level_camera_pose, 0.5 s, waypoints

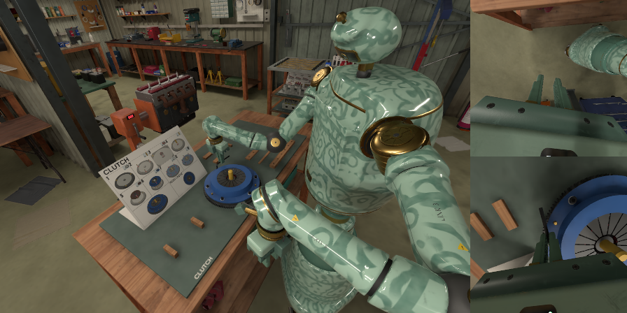R -117 662 874, 9 100 4, 73 -4 -68, 5. L 51 542 293, 0 100 0, 78 0 62, 21. Base. Camera 750, -4 59 80, 100 7 0
R471666468509600504573496432005 L513635323500600500578500562021 B500500500

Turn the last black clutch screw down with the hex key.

R471666468509600503570496429000
